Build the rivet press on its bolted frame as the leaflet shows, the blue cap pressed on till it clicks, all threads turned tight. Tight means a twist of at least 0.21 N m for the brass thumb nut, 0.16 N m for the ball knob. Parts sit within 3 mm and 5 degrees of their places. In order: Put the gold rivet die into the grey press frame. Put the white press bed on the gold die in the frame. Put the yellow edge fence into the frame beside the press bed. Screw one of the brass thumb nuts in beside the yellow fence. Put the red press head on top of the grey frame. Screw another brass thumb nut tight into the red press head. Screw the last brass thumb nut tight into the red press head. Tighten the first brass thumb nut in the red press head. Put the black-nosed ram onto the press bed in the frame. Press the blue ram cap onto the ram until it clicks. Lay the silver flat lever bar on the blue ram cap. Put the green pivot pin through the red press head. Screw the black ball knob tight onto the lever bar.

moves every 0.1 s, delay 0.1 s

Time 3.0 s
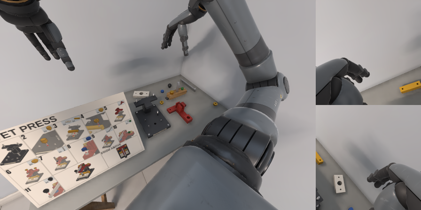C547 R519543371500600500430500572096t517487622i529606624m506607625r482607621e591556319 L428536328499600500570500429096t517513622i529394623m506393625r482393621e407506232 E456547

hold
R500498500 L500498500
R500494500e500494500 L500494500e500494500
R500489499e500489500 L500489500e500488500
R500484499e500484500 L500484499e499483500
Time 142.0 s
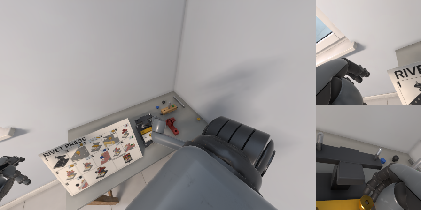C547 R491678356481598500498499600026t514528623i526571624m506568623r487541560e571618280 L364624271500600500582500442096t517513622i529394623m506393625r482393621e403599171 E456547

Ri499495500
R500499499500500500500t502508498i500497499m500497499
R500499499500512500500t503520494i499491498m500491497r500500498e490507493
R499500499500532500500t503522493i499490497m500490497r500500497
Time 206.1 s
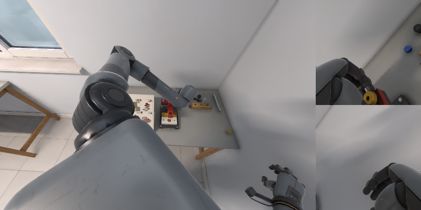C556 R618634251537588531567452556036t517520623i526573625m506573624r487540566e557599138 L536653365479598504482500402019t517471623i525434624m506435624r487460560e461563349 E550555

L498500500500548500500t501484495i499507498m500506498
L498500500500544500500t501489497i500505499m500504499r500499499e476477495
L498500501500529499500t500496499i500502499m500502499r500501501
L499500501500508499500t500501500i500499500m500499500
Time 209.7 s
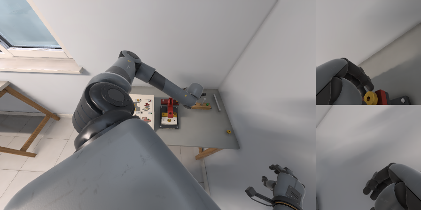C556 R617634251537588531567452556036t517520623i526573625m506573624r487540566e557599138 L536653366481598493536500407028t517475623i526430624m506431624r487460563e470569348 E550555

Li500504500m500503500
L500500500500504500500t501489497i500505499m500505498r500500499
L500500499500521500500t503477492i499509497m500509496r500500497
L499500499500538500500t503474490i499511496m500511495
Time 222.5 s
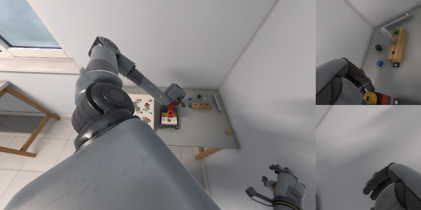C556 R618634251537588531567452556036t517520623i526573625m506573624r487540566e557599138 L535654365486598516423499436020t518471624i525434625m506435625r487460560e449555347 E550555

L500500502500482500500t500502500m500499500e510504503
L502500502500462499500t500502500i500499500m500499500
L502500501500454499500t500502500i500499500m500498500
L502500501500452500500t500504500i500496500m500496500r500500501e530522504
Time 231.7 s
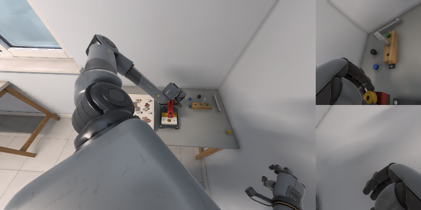C556 R618634251537588531567452556036t517520623i526573625m506573624r487540566e557599138 L535654365488598516418499442020t518471623i525433624m506435625r487459560e448554346 E550555

L501500502500462500500t500502500i500499500m500498500
L501500501500454500500t500502500i500498500m500498500e527520505
L502500501500452500500t500502500i500497500m500497500
L503500501500452500500e534521503
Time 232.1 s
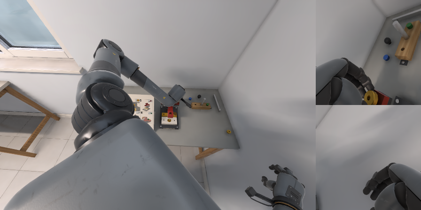C556 R618634251537588531567452556036t517520623i526573625m506573624r487540566e557599138 L535654365482598509452500412025t518474623i525432624m506433624r487460562e454559348 E550555

L502500501500452501500i500499500
L502499501500452501500t500501500i500501500m500499500
L501499501500455501500t499497500m500502500r500500505e529516497
L501499500500472500500t499496500i500504500m500504500
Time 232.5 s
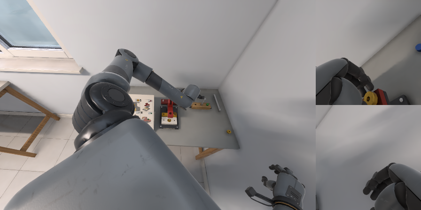C556 R617634251537588531567452556036t517520623i526573625m506573624r487540566e557599138 L535654366480598496521500402028t518475623i526430624m506431624r487460562e468568348 E550555

L501499500
Li500504500
Lt500495499i500501500m500502499
Lt502483495i500506498m500507497r500500498
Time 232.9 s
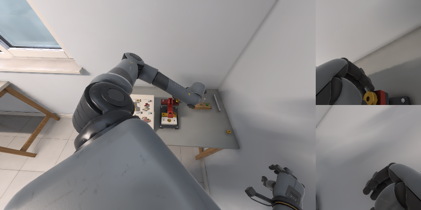C556 R617634251537588531567452557036t517520623i526573625m506573624r487540566e557599138 L536654366482598491544500410023t517473624i525433624m506434625r487460566e472570347 E550555

Lt503473491i499511497m500512495r500500497
L500500500500503501500t502476492i499510497m500511496
L500500500500519500500i499511497m500511496r500500497
L499500500500537500500t502479493r500500497
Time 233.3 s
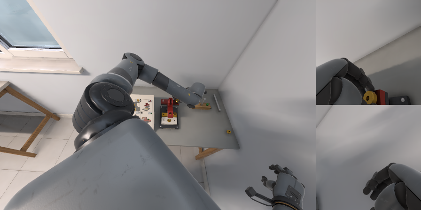C556 R617634251537588531567452556036t517520623i526573625m506573624r487540566e556599138 L536654365481598492542500409019t517470623i525434624m506435624r487460564e472571348 E550555

L498500499501546500500t502481493i499509497m500510496e471480503
L498500499501548500500t502483495i499507498m500508497r500500497
L498500500500548500500t502485496i500506499m500507498
L498500500499548500500t501486496m500506498r500499497
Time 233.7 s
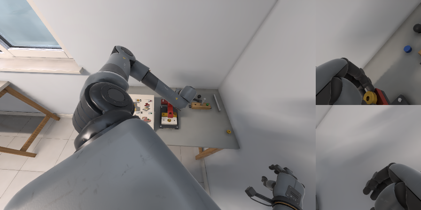C556 R617634251537588531567452556036t517520623i526573625m506573624r487540566e557599138 L536654365479598504482500402019t517471623i525435624m506435624r487460561e461563349 E550555

L497500500500547500500t501487496i500505499
L497500500500544499500t501490498i500504499m500504499e476479495
L498500501500528499500t500497499i500501499m500501499r500501501
L499500501499508500500t500501500i500500499m500499500
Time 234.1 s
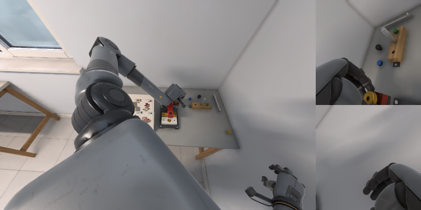C556 R618634251537588531567452557036t517520623i526573625m506573624r487540566e557599138 L535654365486598516423500436020t517471623i525434625m506435624r487459558e449555347 E550555

L500501502499483500500t499502500i500499500
L501500502500463500500t499502500i500499500m500498500
L502500501500453500500t500502500i500498500
L502500500500452500500t500503500i500497500m500496500e533520505
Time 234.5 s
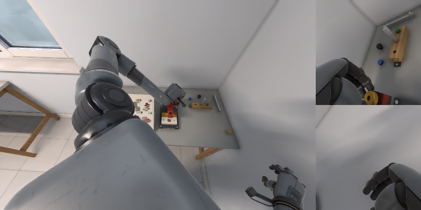C556 R618634251537588531567452556036t517520623i526573625m506573624r487540566e557599138 L535654366484598512437499423024t517474624i525432624m506434624r487460559e452557347 E550555

L502500501500452500500i500498500
L502500501500452501500t500502500i500499500r500500502
L501500501500452501500r500500504
L501499501500455501500t500497500i500501500m500503500r500500507
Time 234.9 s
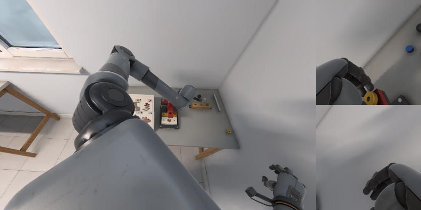C556 R617634251537588531567452556036t517520623i526573625m506573624r487540566e557599137 L535654366480598499503500400029t517476623i526430624m506430624r487460560e465565348 E550555

L501499500500472501500t500495500i500503500m500505500
hold
Li500503500m500503500
L499500500501503500500t500501500i500499501m500501500
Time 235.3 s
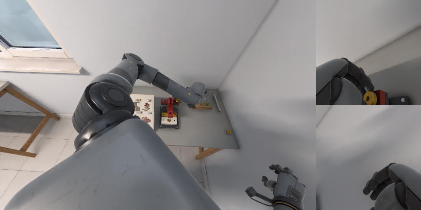C556 R617634251537588531567452557036t517520623i526573625m506573624r487540566e557599137 L536654366481598491544500410024t517473624i525432624m506433625r487460566e472571347 E550555

L499500499500520500500t501487496i500505499m500507497r500500499e490491502
L499501499500538500500t502474491i499511497m500512495r500500497
L499500499500546500500t503470489i499514496m500514494e472479503
L498499499500547499500t502474490i499511496m500512495r500500497
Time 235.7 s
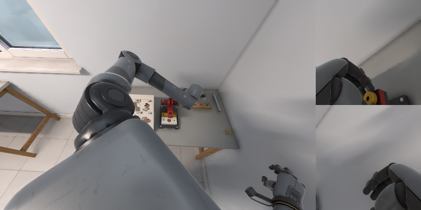C556 R617634251537588531567452557036t517520623i526573625m506573624r487540566e556599138 L535654365479598497517500401020t517471623i525434624m506435624r487460565e467568348 E550555

L498500500500547499500t502475491i499511497r500500497
L498500500500547500500t501478492i499510497m500511496
L498500500500548500500t501480494i499508498m500509497r500500497e472476496
L498500501500544500500t500486496i500506498m500507497
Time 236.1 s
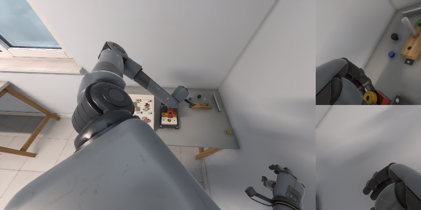C556 R617634251537588531567452556036t517520623i526573625m506573624r487540566e557599138 L535654365482598510449500414018t518470623i525434624m506436624r487460562e454559348 E550555

L498499501500528500500t500495499i500502499m500503499r500500501
L499500502500508499500t500501500i500499500m500500499
L500500502499483499500m500499500
L501500502500462500500t500502500i500499500m500498500
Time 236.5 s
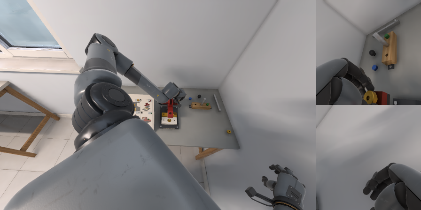C556 R618634251537588531567452557036t517520623i526573625m506573624r487540566e557599137 L535654365488598517419500442021t518471623i525433624m506435624r487460561e448553346 E550555

L502500501500453500500t500502500i500498500m500498500
L503500500500452500500t500502500i500497500m500497500e532519505
L502500501500452500500
L502500502500452501500
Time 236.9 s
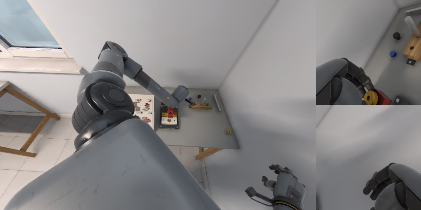C556 R618634251537588531567452556036t517520623i526573625m506573624r487540566e557599138 L535654365481598506468500405026t518474623i526431624m506432624r487460562e458561348 E550555

L502500501500452501500i500501500
L501499501500455501500t499497500m500502500r500500505
L500499500500472501500t499496500i500504500m500504500e518509498
hold
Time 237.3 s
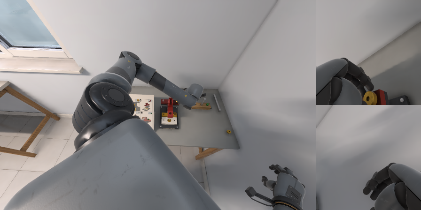C556 R617634251537588531567452556036t517520623i526573625m506573624r487540566e557599137 L536654366481598493537500407027t517475623i526430624m506431624r487460563e471570348 E550555

L500500500t500501500i500504500
L500500500500504500500t501495499i500501500m500502499
L500500500500520500500t502481494i499507498m500508497r500500498
L500500499500538500500t503469488i499512496m500513494r500500497
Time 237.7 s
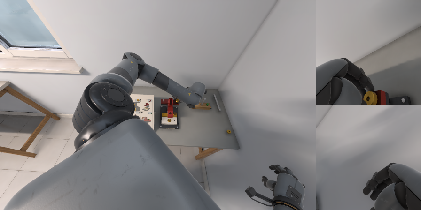C556 R618634251537588531567452556036t517520623i526573625m506573624r487540566e557599137 L536654366481598492543501409023t517473624i525433624m506434624r487460567e472570348 E550555

L499500498500546500500i499513496m500513495e471479503
L498500499500547499500t503473490m500513495r500500497
L498500500500547499500t503475491i499512497r500500497
L498500500500548500500t502476492m500510496
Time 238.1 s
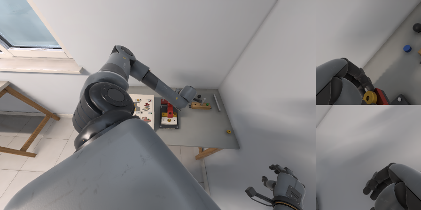C556 R617634251537588531567452557036t517520623i526573625m506573624r487540566e557599138 L535654365479598504482500402019t517470623i525433624m506436624r487460564e461563349 E550555

L499500499500549500500t500479493i499512496m500506497r500500497
L501500498499545499500t500486496i499509497m500502499e476478495
L504500496498530499500t502497499i500504499m500497501r500500501
R502501498 L506500492498510500500t503506501i500501500m500495502
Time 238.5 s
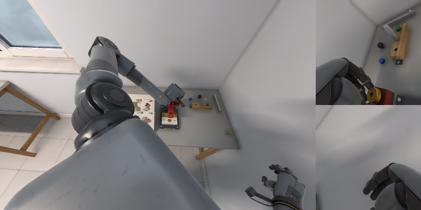C556 R618634251537588531567452557036t517520623i526573625m506573624r487540566e558599137 L534654367486598517424500435013t515466622i526429625m506443621r487460560e450554346 E550555

R502501496 L508499490499484500500t502507501i500499500m500495502
L506499494499463499500t503505500m500495501
R501500499 L504499499499454499500t502502500i500498500m500496501
L503500501500451500500t501503500i500497500m500496500e533520505
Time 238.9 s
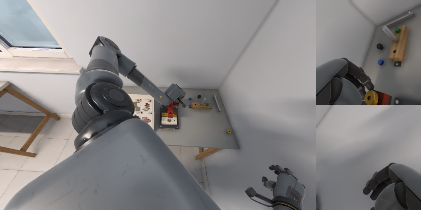C556 R617634251537588531567452556036t517520623i526573625m506573624r487540566e556599138 L535654366484598513436500423025t517474623i526429625m506436624r487460562e452557348 E550555

R500500502 L501501502500451501500i500499500
L501500501500451501500
R500500501 L500499501500451501500i500501500m500498500r500500501
L499499501500454501500t499498501i500504500m500501501r500500505e529517497
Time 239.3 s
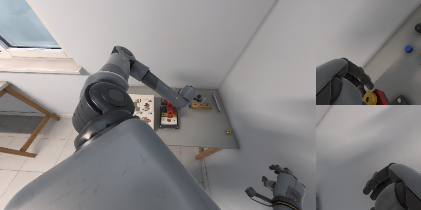C556 R617634251537588531567452557036t517520623i526573625m506573624r487540566e556599137 L536654366480598499502500400030t518476623i526427625m506432624r487460562e464566348 E550555

L499500500500471501500t499496501i499506500m500503501
Li499507500
L500499500t500496499i500503499m500501499r500500501
R499499499 L501499499t501487496i499507498m500505498r500500498
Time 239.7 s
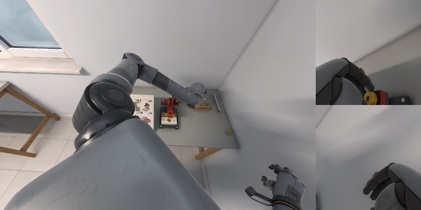C556 R617634251537588531567452557036t517520623i526573625m506573624r487540566e556599138 L535654366481598491544500410024t517474624i525432625m506434625r487460567e472571347 E550555

Lt501481494i499509497m500508497r500500497
R500500499 Lt501480494i499510497m500510497
Lt502478493i499512497m500511496r500500497
Lr500500497
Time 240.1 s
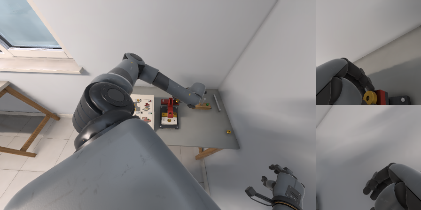C556 R617634251537588531567452557036t517520623i526573625m506573624r487540566e556599138 L536654365481598491544500410019t517471623i525434624m506435624r487460564e473571347 E550555

R500500500 Lt502480493i499511497m500510496
L500498501t502483495i499509498m500508497r500500497
Lt501485496i499507498m500507498
Lt501487496m500506498r500500497
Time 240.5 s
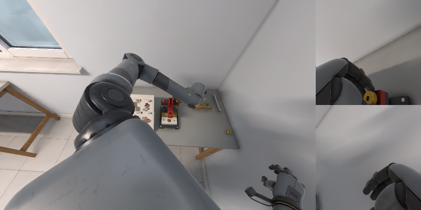C556 R617634251537588531567452557036t517520623i526573625m506573624r487540566e557599138 L536654365481598491544500410019t517471623i525434624m506436624r487460561e473571347 E550555

L500499500t501489497i500505498m500505498r500499497
Lt501491498i500504499m500504499
L500499500500511500500t501493498
L500499499500530500500t501492498r500499499
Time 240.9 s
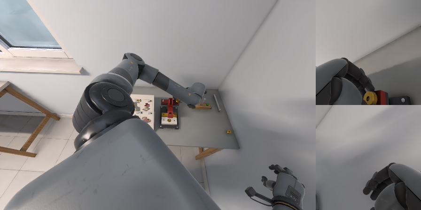C556 R617634251537588531567452557036t517520623i526573625m506573624r487540566e557599137 L536654365481598491544500410020t517471623i525434624m506435624r487459558e473571347 E550555

L499499499500543500500m500504498
L499499498500547499500t501492498i500503499m500503498r500499499e470479502
L499499499500547499500
L499499499500547500500t500491498i500504499
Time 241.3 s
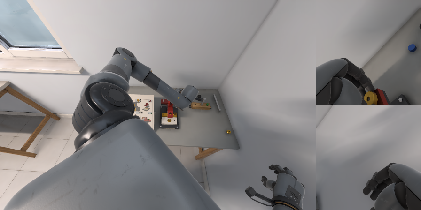C556 R617634251537588531567452557036t517520623i526573625m506573624r487540566e557599138 L536654365479598502490500400021t518472624i525434625m506436624r486458557e463565348 E550555

L498500499500547500500t500487497i499507499m500504499
L498500499500547499500t500482495i499510498m500506498e473478495
L498500500500537499500t499492498i500504499m500503499
L499500500499519500500t500501500i500499500m500500499
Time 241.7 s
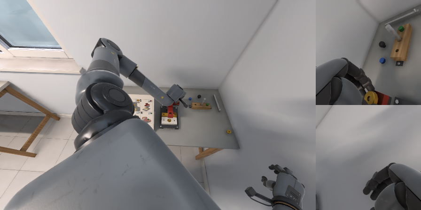C556 R617634251537588531567452556036t517520623i526573625m506573624r487540566e557599138 L535654365485598515428500430020t519472624i525434625m506436624r486457556e450556347 E550555

L500500501499495500500t500502500i500498500m500499500
L501500501499471499500t500503500i500497500m500499500
L501500501500457500500t500503500i500497500m500498500
L502500500500452500500t500503500i500497500m500497500e532519506
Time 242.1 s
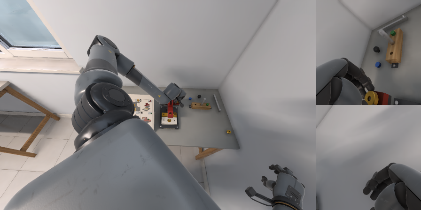C556 R617634251537588531567452557036t517520623i526573625m506573624r487540566e557599137 L535654366485598514430500429024t519474624i525432625m506435624r486457556e450556347 E550555

L502500501500451500500i500499500m500497500r500500501
L502500501500451501500t499502500m500497500r500501505
L501500501500452501500t499501500r500503506
L501500501500452501500m500498501r500502507
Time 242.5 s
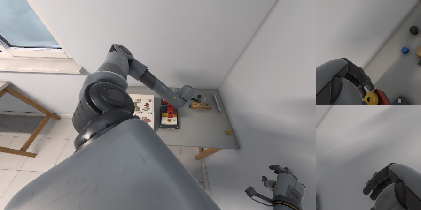C556 R617634251537588531567452556036t517520623i526573625m506573624r487540566e557599137 L535654366480598501494500400030t518477624i526430625m506432624r487458557e463564348 E550555

L500500500500462501500t499494500i499506500m500503501r500501507e525513497
L500500499500481501500
Lm500505500
L499500499500500500500t500492498i500505499m500504499r500500499
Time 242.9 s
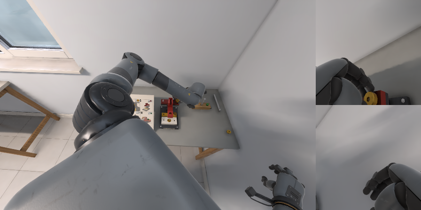C556 R617634251537588531567452557036t517520623i526573625m506573624r487540566e556599138 L536654366481598492545501410023t517473624i525434625m506433625r487460567e472570347 E550555

L499500499500512500500t501483495i499509497m500508497r500500497
L499501499500530500500t502481494i499510497m500508496
L499500499500542500500t501484495i499509497m500507497r500500497
L499500499500547500500t500484495i499510497m500507497r500500497e470480502
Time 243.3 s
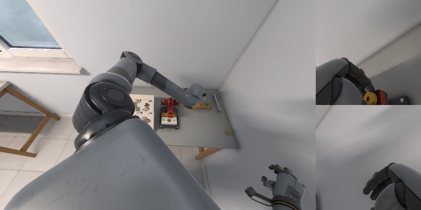C556 R617634251537588531567452556036t517520623i526573625m506573624r487540566e556599138 L536654365480598495525500403019t518471623i525435625m506435624r487460564e469568348 E550555

L499500499500548500500t497485496m500506498r500500497
L498500500500548500500t495485496r500500497
L497500500500548500500
L497500500500548499500t495485496i499508498r500500497e473477495
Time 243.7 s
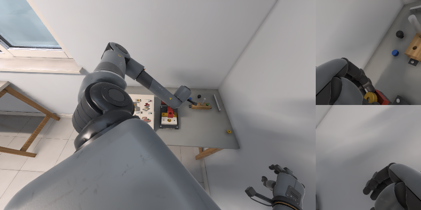C556 R617634251537588531567452557036t517520623i526573625m506573624r487540566e556599138 L535654365481598509457500410019t521471623i525435624m506436624r487460561e456560348 E550555

L497500500500538499500t497492498i500504499m500503499r500500499
L498500501500520500500t501500500i500499500m500501500r500500501
L500501501499496500500t502502500m500499500
L502501501499472500500t501502500i500500499m500498500
